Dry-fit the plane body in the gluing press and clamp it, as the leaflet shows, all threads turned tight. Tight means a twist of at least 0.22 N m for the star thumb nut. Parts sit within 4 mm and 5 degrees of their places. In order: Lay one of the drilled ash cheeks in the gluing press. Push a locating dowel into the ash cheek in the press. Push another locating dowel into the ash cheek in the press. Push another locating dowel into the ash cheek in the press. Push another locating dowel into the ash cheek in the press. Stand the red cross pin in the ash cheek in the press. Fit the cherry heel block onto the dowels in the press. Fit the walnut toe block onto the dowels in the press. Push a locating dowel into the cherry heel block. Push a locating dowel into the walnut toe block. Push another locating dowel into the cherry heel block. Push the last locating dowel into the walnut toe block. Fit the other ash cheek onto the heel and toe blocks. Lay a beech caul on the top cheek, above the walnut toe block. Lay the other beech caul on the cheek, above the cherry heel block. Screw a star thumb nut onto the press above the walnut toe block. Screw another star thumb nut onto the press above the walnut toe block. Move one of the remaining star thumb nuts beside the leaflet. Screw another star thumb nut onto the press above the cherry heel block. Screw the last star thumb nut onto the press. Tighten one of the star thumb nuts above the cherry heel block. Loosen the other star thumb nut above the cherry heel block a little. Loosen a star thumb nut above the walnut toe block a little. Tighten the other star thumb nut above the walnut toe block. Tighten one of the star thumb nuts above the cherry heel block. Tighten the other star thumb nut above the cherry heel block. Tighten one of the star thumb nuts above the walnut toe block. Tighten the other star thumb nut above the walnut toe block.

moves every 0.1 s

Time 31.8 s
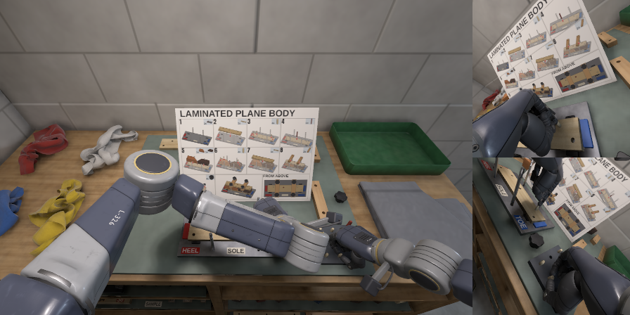C546 R568656308500600500454500589001t518534606i519556608m507544574r490540566l479539560e625566233 L520644327498598518538517409000t521456581i518453624m506457574r490459566l478461560e459581313 E500546

Rt500503500i501495500 L498513497
Rt500500499i500499499 L497515497
Rt500502498i500498498m500500499r500500498l500500499 L497516497
Rt501505496i501496496m500500497r500500497l500500497 L497518497i499494502
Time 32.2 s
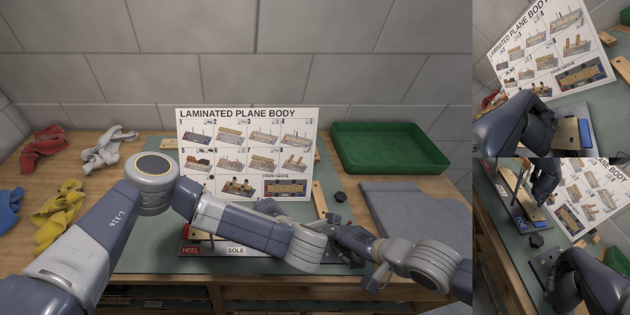C546 R568656308500600500454500589000t517535606i519554608m507544573r490540565l479539559e625566234 L520646328499598519538518409000t521457581i518456623m506457574r490459566l478461560e458582313 E500546

Ri501495497 L497518498
Rt501506498i501494497m500500497r500500497l501500497 L497518497i498493503
Rt500503499i500495498m500500497r500500497
Rt500501500i501497499m500500497r500500497l500500498 L497517497i499494502
